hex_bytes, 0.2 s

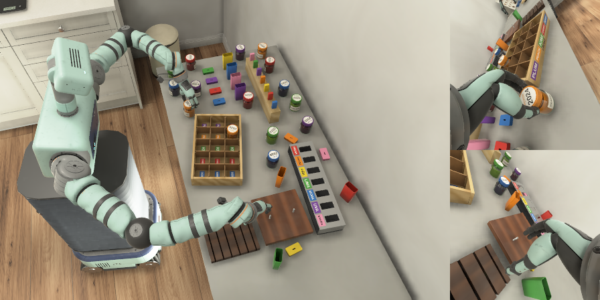R 107 1175 532, 0 100 0, 82 0 58, 72, tips 12 -3 105, 18 81 105, 3 82 105. L -155 1238 1093, 0 100 0, -71 0 71, 39, tips 13 -13 104, 18 -65 105, 3 -64 105. Base. Camera 2158, 0 82 57, 100 0 0

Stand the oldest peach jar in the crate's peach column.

8008008008008008001B28008008008008008008008008008018056F8800800800B17800800800800800800800800800800800800
